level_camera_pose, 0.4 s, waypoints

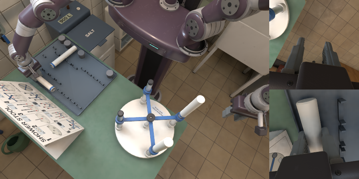R -454 942 492, 0 100 0, 60 0 80, 29. L 442 633 200, 0 100 0, 97 0 -25, 36. Base. Camera 968, 9 90 42, 99 -10 0
R387735373500600500560500580029 L610658300500600500597500475036 B500500500

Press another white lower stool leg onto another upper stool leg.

R387728372500600499559501581000
